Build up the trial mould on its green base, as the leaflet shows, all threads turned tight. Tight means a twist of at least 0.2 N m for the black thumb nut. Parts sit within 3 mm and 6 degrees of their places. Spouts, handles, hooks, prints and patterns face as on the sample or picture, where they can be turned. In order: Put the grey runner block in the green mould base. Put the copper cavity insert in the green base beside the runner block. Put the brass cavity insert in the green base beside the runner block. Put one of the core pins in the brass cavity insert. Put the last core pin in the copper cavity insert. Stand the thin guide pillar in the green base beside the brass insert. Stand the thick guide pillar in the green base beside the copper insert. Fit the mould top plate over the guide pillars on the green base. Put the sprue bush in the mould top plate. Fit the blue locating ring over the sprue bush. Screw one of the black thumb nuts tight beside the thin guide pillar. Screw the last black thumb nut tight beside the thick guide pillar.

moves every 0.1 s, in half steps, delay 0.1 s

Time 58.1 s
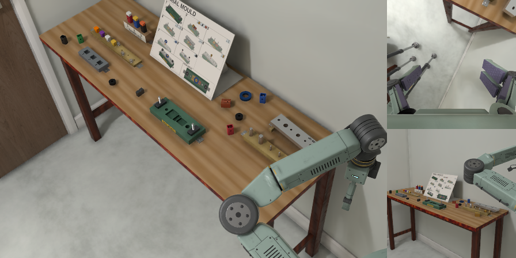C550 R581803438500600501547499588120e502771405

hold
B501502498
B503508494
B507516487
B511524481
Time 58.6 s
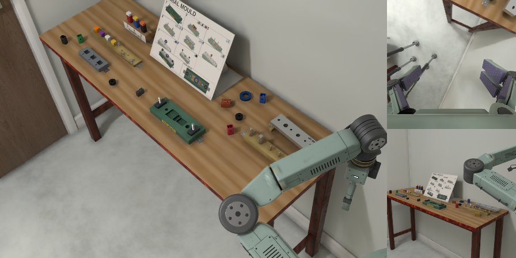C550 R581803438500600501548499587120e502771406

B514530475
B516535472
B518538469
B518539468
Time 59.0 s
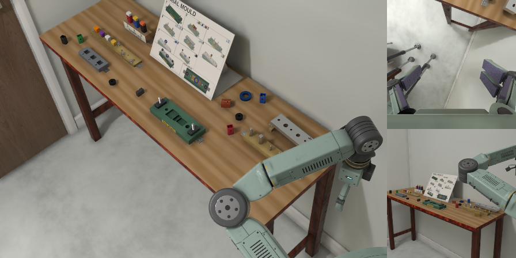C550 R578803437500600501554499584120e496771410

B518539468
B517537470
B516533473
B513528476
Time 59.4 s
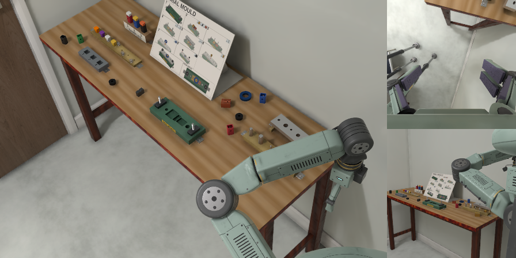C550 R572803436500600501562499578120e489771417

B510522481
B506514488
B503506496
hold
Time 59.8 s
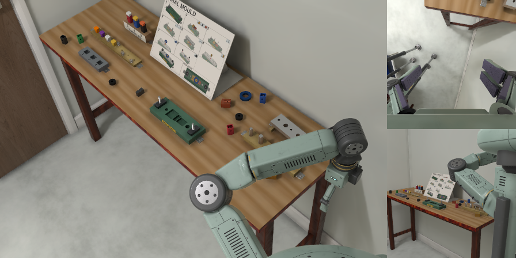C550 R570803436500600501566499575120e486771422

B500500500
B500502498
B501503497
B502504497
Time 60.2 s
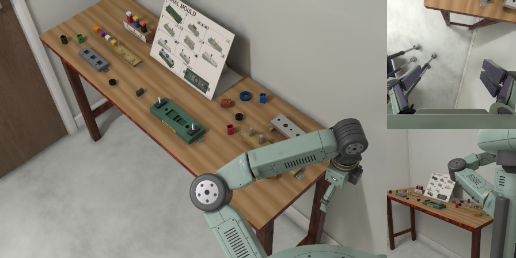C550 R570803436500600501566499575120e485771422

B502505496
B503506495
B503507495
B503507495
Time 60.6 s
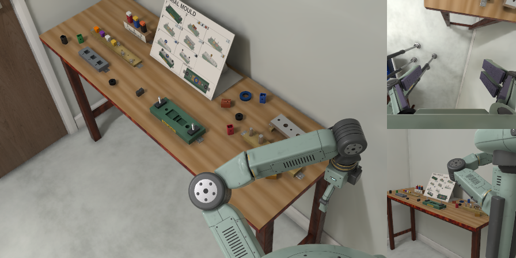C550 R569803436500600501567499574120e485771423

B503507494
B504508493
B504509493
B504509493
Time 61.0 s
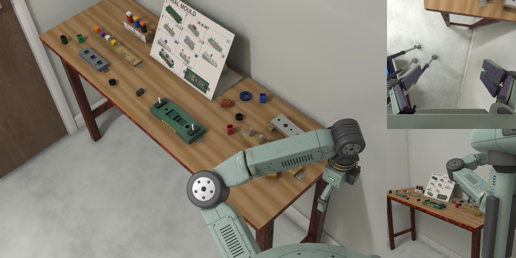C550 R568803436500600501568499573120e484771424

B504509493
B504510492
B504510492
B504510491
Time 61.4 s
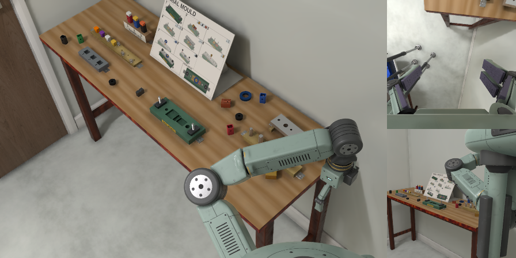C550 R567803436500600501570499572120e482771426

B505510491
B505510492
B505510492
B504510492
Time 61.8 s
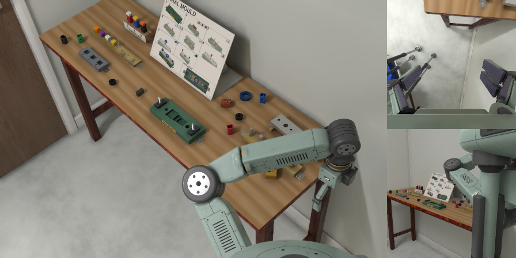C550 R566803436500600501572499570120e481771428

B504510492
B504510492
B504509493
B504509493
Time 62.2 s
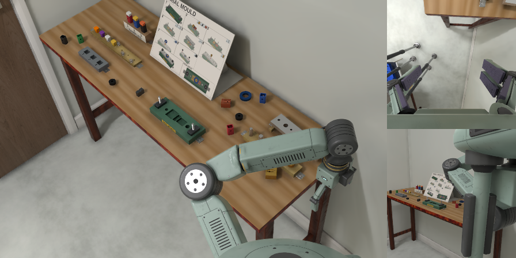C550 R565803436500600501573499568120e479771430

B503508494
B503507494
B503507494
B503506495
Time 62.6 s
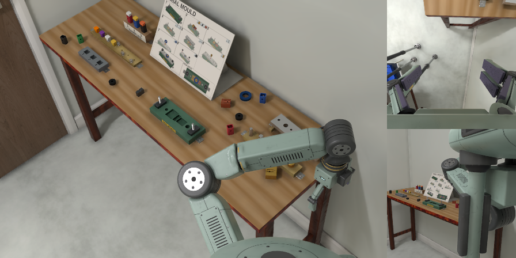C550 R564803436500600501574499567120e478771432

B502505496
B502505496
B502504497
B502503497
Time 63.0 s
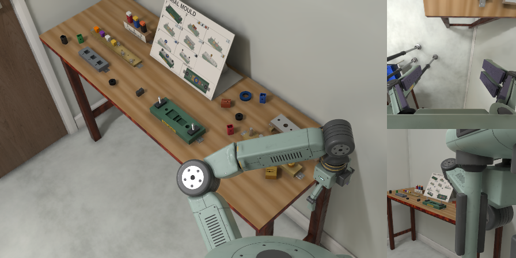C550 R563803436500600501575499566120e477771433

hold
B500501499
hold
hold
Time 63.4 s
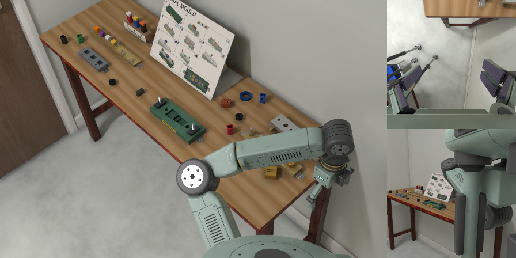C550 R563803436500600501576499565120e477771433

hold
hold
hold
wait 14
B505503498
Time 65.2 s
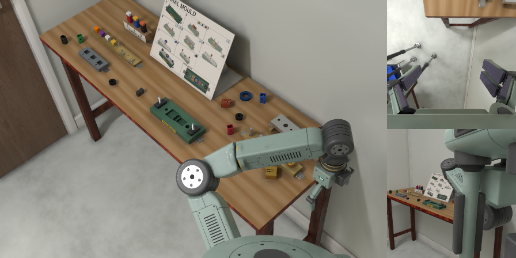C550 R563803436500600501576499566120e477771433

B514510495
B526519491
B537526487
B546532484
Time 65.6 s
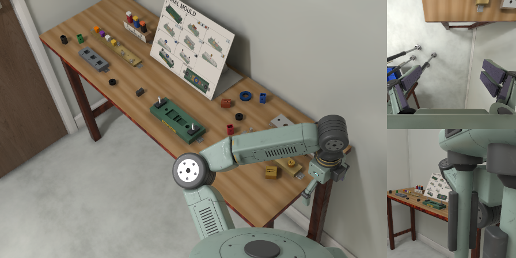C550 R559803441500600501577499564120e475771438

B551535483
B552536482
B549534483
B543529485
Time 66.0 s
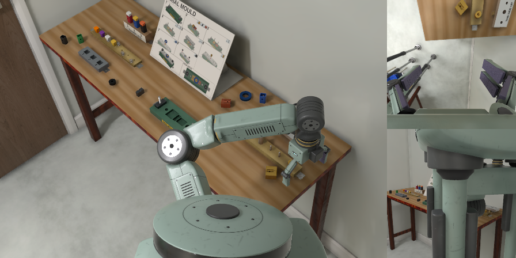C550 R548803458500600501580499560120e464771458

B534523488
B525517491
B511508496
B503503498
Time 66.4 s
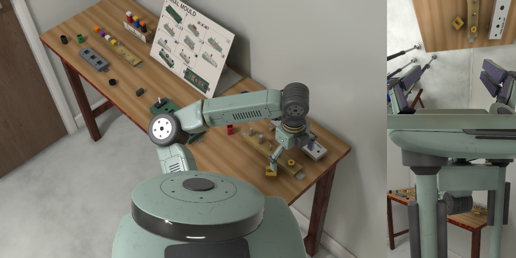C550 R543803469500600501582499558120e458771474

B500503497
B501506494
B503510492
B505513489
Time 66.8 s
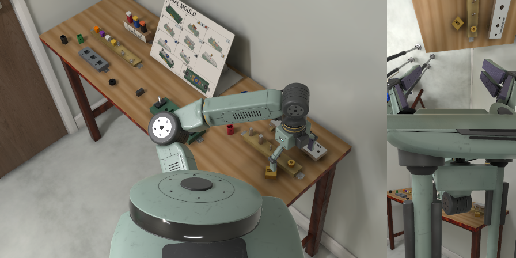C550 R542803468500600501582499557120e457771475

B506517485
B507519482
B507522480
B508525477
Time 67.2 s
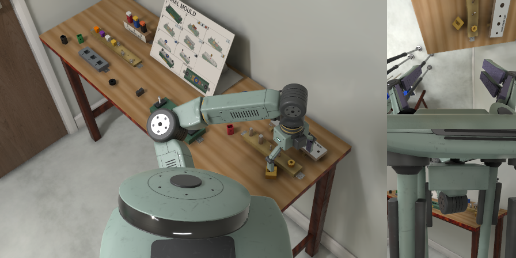C550 R541803468500600501585499553120e456771478

B509528475
B510530473
B511532471
B512534469
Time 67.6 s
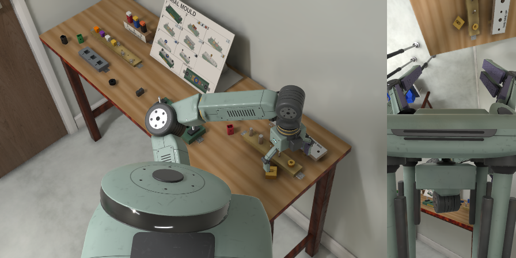C550 R538803466500600501589499546120e455771483

B513537466
B513539464
B513540463
B514542462
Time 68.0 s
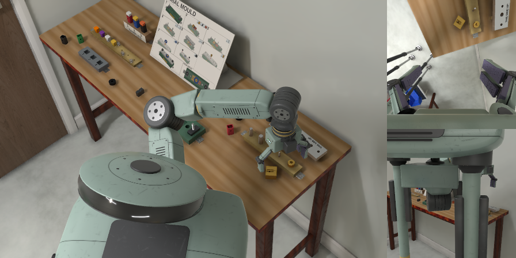C550 R535803465500600501593499537120e454771490

B515542461
B516544460
B516545458
B516546458
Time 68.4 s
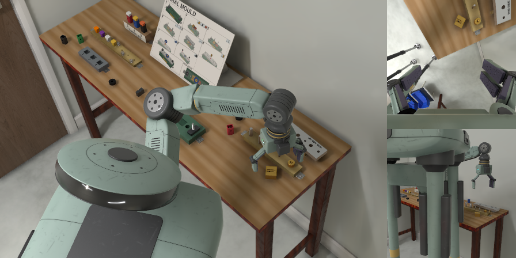C550 R531803464500600501596499526120e453771498

B516546457
B516547457
B516546458
B516546458
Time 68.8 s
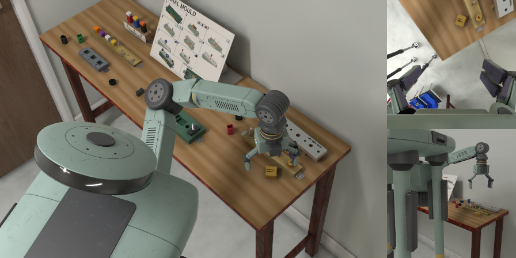C550 R527803464500600501599499515120e454771507

B516546457
B516546458
B516545459
B515544460
